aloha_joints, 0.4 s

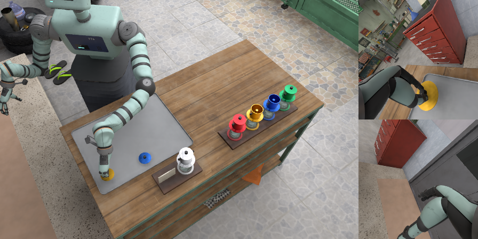R joints 14 22 21 137 64 -132 66, 425 -367 794, 0 0 -100, 94 -33 0, 81, tips 13 -10 103, 18 89 104, 3 90 105. L joints 82 42 -54 60 69 -76 67, 744 223 823, 1 0 -100, -99 -16 -1, 3, tips 13 -27 104, 14 -49 106, 5 -37 55. Torso joints 148. Base. Camera 1207 591 1961, -57 -6 -82, -12 99 0
[1.424, 0.740, -0.938, 1.048, 1.200, -1.327, 1.169, 0.03, 0.013, -0.027, 0.104, 0.014, -0.049, 0.106, 0.005, -0.037, 0.055, 0.246, 0.379, 0.371, 2.386, 1.116, -2.299, 1.147, 1.00, 0.013, -0.010, 0.103, 0.018, 0.089, 0.104, 0.003, 0.090, 0.105, 0.148, 0.000, 0.000, 0.000]

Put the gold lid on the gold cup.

[1.436, 0.739, -0.931, 1.040, 1.222, -1.348, 1.162, 0.00, 0.014, -0.038, 0.101, 0.015, -0.038, 0.102, 0.005, -0.038, 0.053, 0.246, 0.379, 0.371, 2.386, 1.116, -2.300, 1.147, 1.00, 0.013, -0.010, 0.103, 0.018, 0.089, 0.104, 0.003, 0.090, 0.105, 0.148, 0.000, 0.000, 0.000]
